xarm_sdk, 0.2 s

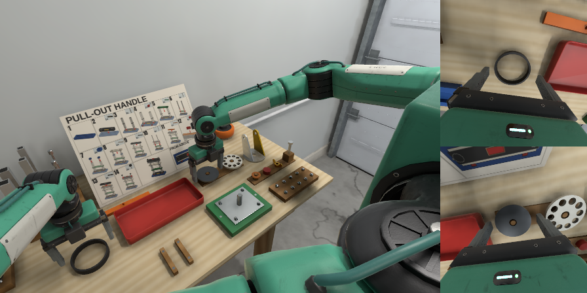R 637 33 33, 2 -1 -100, -3 -100 1, 99. L 595 446 47, 0 -1 -100, -4 -100 1, 106. Base. Camera 103 403 598, 64 -51 -58, -64 -77 -2
right.set_servo_cartesian([637.3, 33.3, 33.0, 179.2, -1.1, -1.5])
right.set_gripper_position(765)
left.set_servo_cartesian([595.1, 445.6, 47.3, 179.4, -0.1, -2.4])
left.set_gripper_position(818)
base.move(0.0, 0.0, 0.0)

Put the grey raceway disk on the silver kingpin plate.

right.set_servo_cartesian([637.5, 33.2, 33.1, 179.2, -1.1, -1.5])
left.set_servo_cartesian([595.1, 445.5, 47.2, 179.4, -0.1, -2.4])
